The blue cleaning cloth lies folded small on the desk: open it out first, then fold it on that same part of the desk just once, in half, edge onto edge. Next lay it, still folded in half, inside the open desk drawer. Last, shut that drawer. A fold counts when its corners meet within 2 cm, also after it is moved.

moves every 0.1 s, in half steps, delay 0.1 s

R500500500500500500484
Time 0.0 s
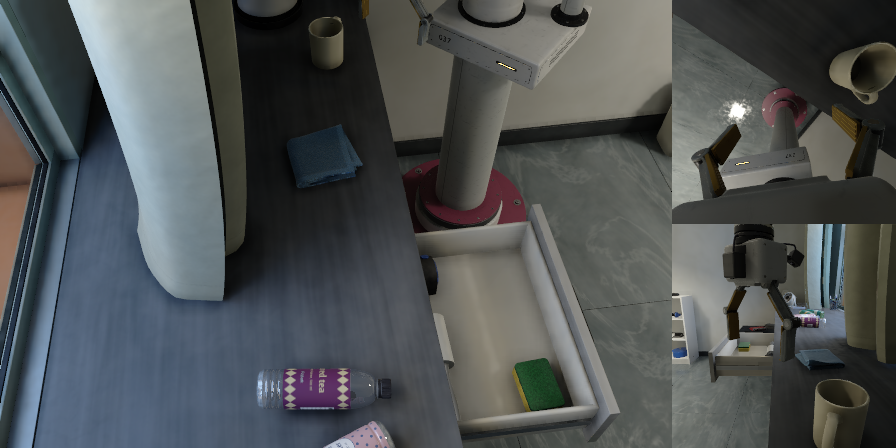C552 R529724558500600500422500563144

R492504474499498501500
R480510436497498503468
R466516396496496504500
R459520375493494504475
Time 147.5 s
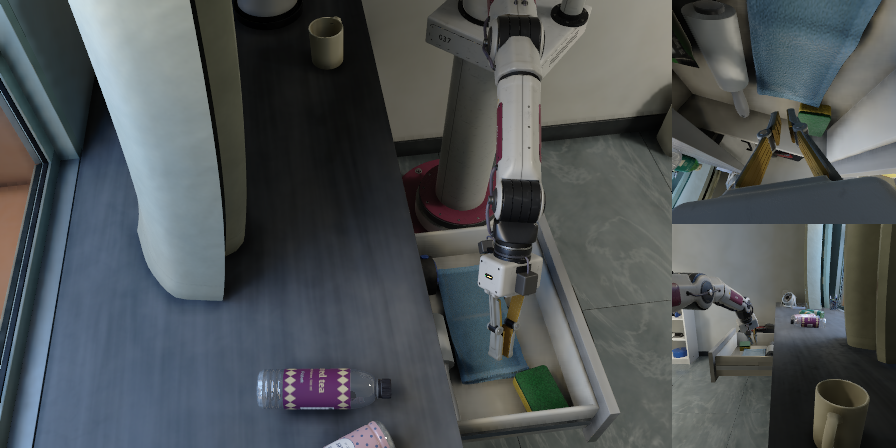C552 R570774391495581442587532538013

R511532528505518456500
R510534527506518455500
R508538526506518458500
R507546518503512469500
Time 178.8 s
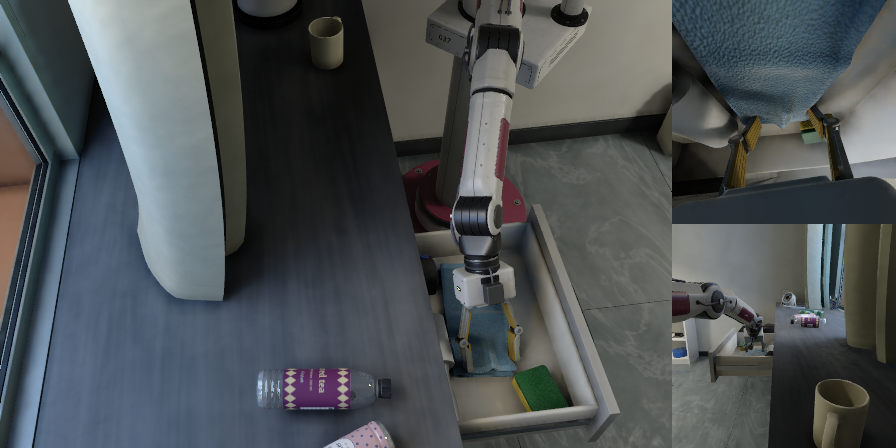C552 R568787392512577438597504524081

R487502501
R490504501
hold
hold
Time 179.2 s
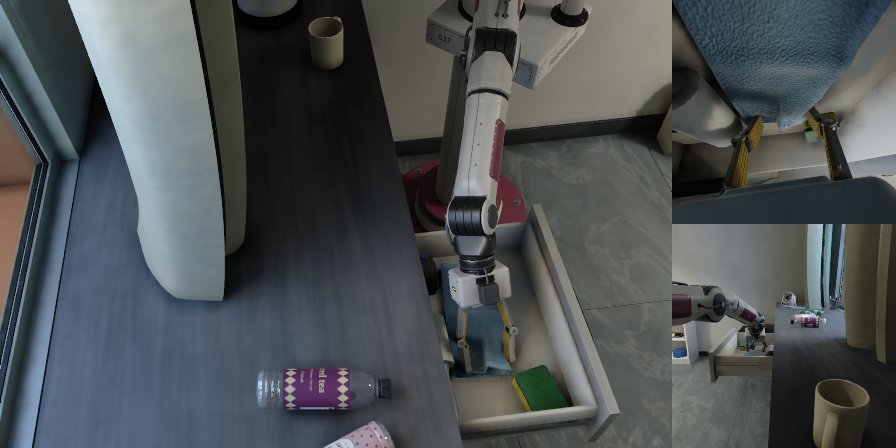C552 R566787392513577438597503524075

hold
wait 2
R500502500503506497500
R499502496504512496496
R499502493504520496500
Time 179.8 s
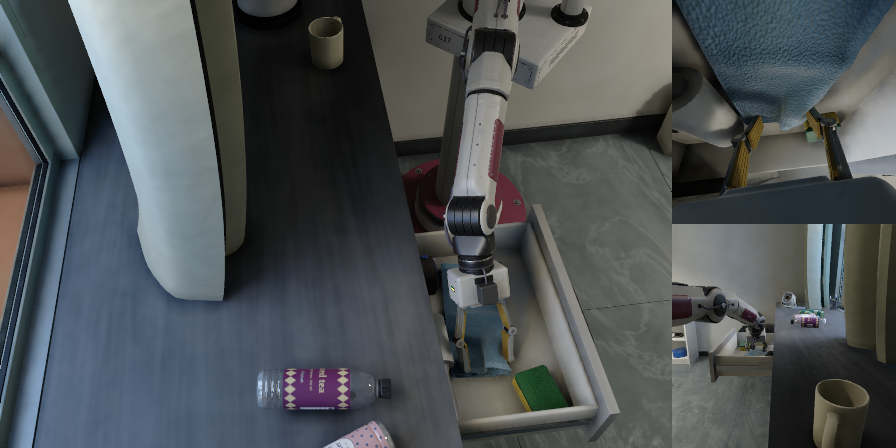C552 R566787392513577438597503523075

R500502492504522496493
R500502492503524497500
R499502493503520497500
R500504497503516500500
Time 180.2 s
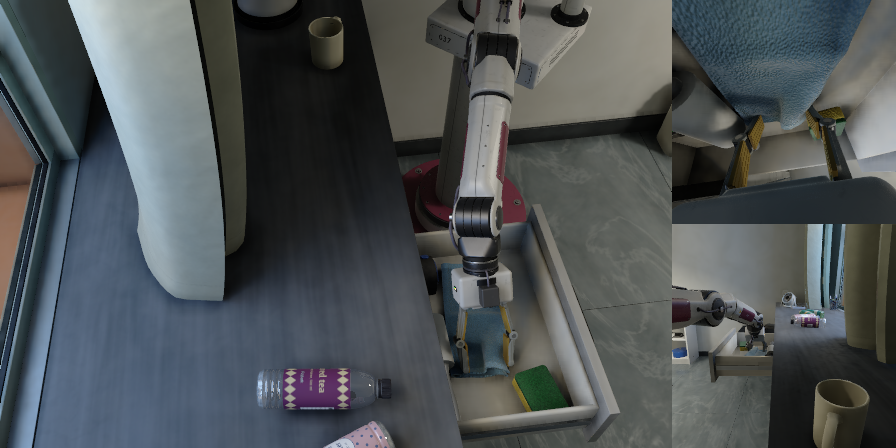C552 R565787391508578438599500513068

R500506500501508501500
hold
R501506501501502501500
R501506501
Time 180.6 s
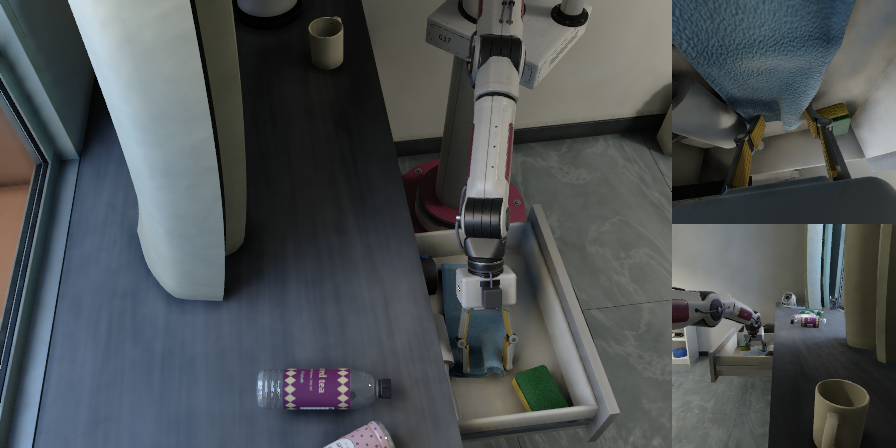C552 R565787390503579438600501506068

hold
hold
hold
R503506503500498500505
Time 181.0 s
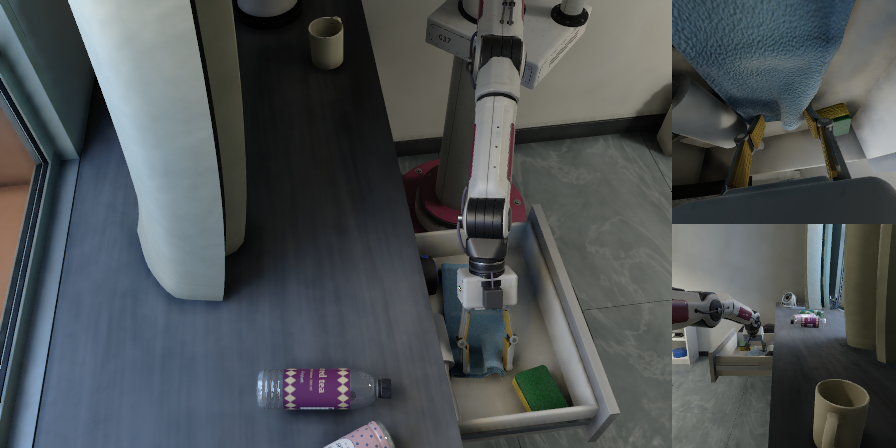C552 R565787390503579438600501506068

R506506503501498501511
R508506503501496501500
R510506502500496500516
R508506503
